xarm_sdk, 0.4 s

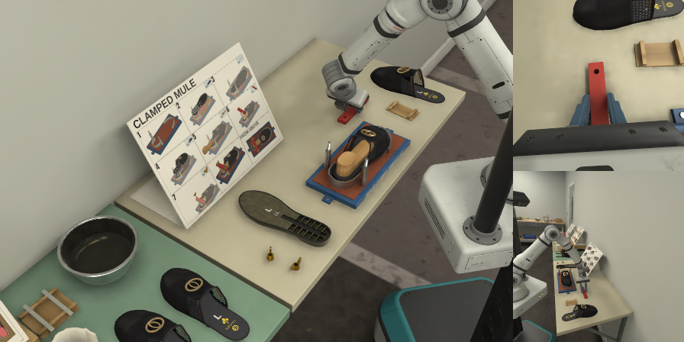R 462 300 18, 41 -41 -82, -71 -70 -1, 27. Base. Camera -956 851 1156, 72 -13 -68, -18 -98 0
arm.set_servo_cartesian([462.2, 300.0, 18.1, -179.6, -35.0, -45.8])
arm.set_gripper_position(212)
base.move(0.0, 0.0, 0.0)

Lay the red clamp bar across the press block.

arm.set_servo_cartesian([444.0, 307.6, 89.6, -179.5, -34.9, -39.9])
arm.set_gripper_position(0)
